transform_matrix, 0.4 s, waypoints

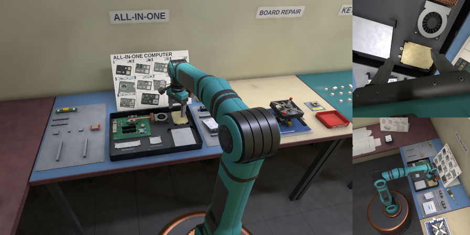R 584 124 77, -7 0 -100, 81 59 -5, 84. Camera -293 213 786, 75 -8 -65, -7 -100 3
matrix: -0.584 0.809 -0.065 0.584 0.810 0.586 0.004 0.124 0.041 -0.051 -0.998 0.077; gripper: 0.084

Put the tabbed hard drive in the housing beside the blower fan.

matrix: -0.959 0.231 -0.163 0.564 0.237 0.971 -0.019 0.024 0.154 -0.057 -0.986 0.077
